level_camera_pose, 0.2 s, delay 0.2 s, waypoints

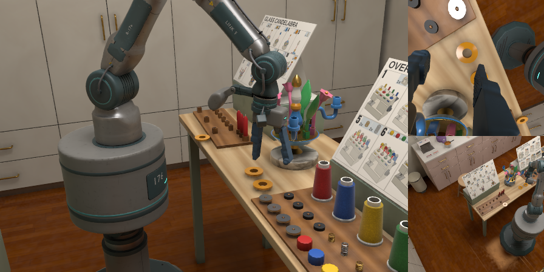R 130 476 1075, -10 99 7, -87 -12 48, 75. Base. Camera 1330, -2 36 93, 100 5 0
R532619519490599507413488548075 B500500500

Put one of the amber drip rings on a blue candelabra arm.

R529627516488599504407487535075
